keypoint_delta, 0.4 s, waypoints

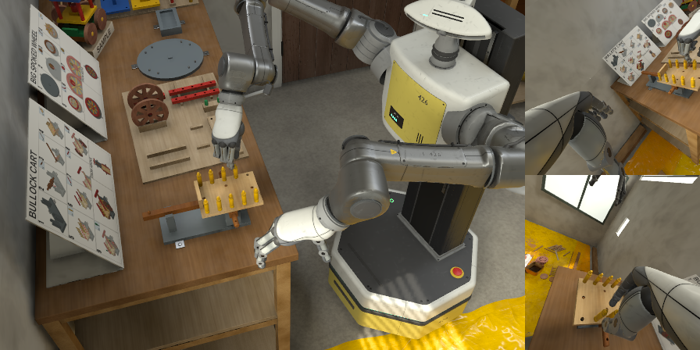R -109 1015 970, -1 100 -4, -26 -4 -96, 12, tips 15 31 134, 16 71 135, 7 46 78, -11 44 71. L 33 881 591, 0 100 0, 100 0 -5, 104, tips 9 10 133, 25 -112 135, 7 -113 135, -11 -113 131. Base. Camera 1174, -3 74 67, 100 3 0

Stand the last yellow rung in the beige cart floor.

R485463589500500495502500504t500500500i501500500m500501502r500500499 L500500500500500500500500500 B500500500
